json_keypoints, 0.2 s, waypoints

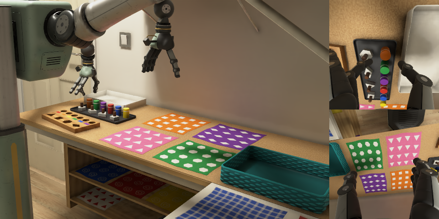R 380 -363 1111, 0 0 -100, 1 100 0, 126, tips 0 -75 145, 23 74 147, 0 74 147, -23 74 147. L 573 317 876, 0 0 -100, 100 -1 0, 59, tips 0 43 145, 23 -103 129, 0 -35 147, -23 -103 129. Base. Camera -724 -1275 1373, 75 60 -28, 64 -77 3
{"right": {"points": [380.4, -363.3, 1230.8, 379.4, -435.7, 1110.4, 380.4, -289.6, 1111.1], "thumb": [0.0, -75.3, 145.1], "index": [23.0, 73.6, 146.7], "middle": [0.0, 73.6, 146.7], "ring": [-23.0, 73.6, 146.7]}, "left": {"points": [573.0, 317.3, 996.5, 612.3, 316.9, 876.4, 532.9, 317.9, 876.6], "thumb": [0.0, 42.5, 145.1], "index": [23.0, -102.6, 129.3], "middle": [0.0, -34.6, 146.9], "ring": [-23.0, -102.6, 129.3]}, "base": [0.0, 0.0, 0.000]}

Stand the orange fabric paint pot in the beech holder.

{"right": {"points": [380.5, -363.3, 1230.7, 379.5, -435.7, 1110.4, 380.5, -289.7, 1111.1]}, "left": {"points": [574.0, 317.1, 988.7, 610.6, 316.7, 868.6, 536.9, 317.7, 868.7], "thumb": [0.0, 38.5, 145.1], "index": [23.0, -102.9, 129.1], "middle": [0.0, -33.6, 146.9], "ring": [-23.0, -102.9, 129.1]}}
